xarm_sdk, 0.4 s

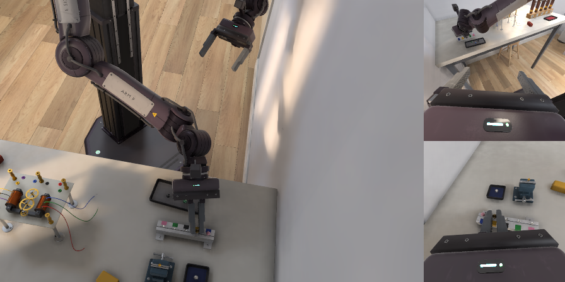R 655 -354 43, 62 -53 -58, -65 -76 0, 9. L 353 41 159, 14 -87 -47, -99 -9 -13, 110. Camera 879 -677 888, -35 51 -78, 73 67 11
right.set_servo_cartesian([655.1, -353.8, 42.6, -179.7, -54.6, -40.8])
right.set_gripper_position(69)
left.set_servo_cartesian([353.3, 41.3, 158.8, -164.5, -61.0, -98.4])
left.set_gripper_position(850)

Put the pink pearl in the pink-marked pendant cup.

right.set_servo_cartesian([655.1, -353.6, 42.8, -179.5, -54.5, -41.0])
right.set_gripper_position(185)
left.set_servo_cartesian([353.3, 41.4, 158.8, -164.4, -61.0, -98.5])
